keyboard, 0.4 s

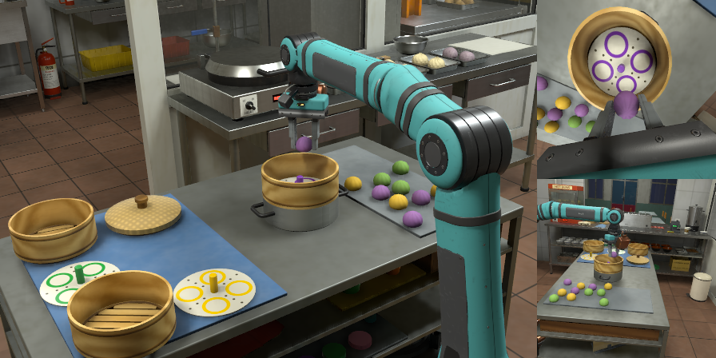R 63 569 1442, 0 100 0, -95 0 30, 41. Base. Camera 736, -2 42 91, 100 4 0

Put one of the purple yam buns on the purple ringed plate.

> f51 x1
